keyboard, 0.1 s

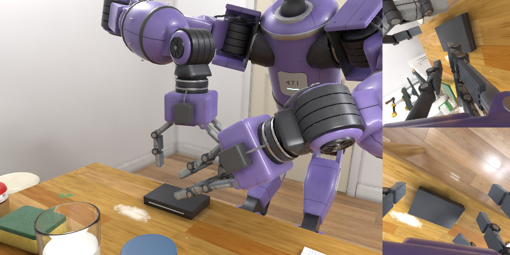R 2 262 624, 0 100 0, 96 0 -29, 128. L 5 232 509, -67 56 49, 40 82 -41, 17. Camera 312, 0 26 96, 100 -1 0

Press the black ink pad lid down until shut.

R> d4 r17 w7 x1 L> d8 r16 s5 z40
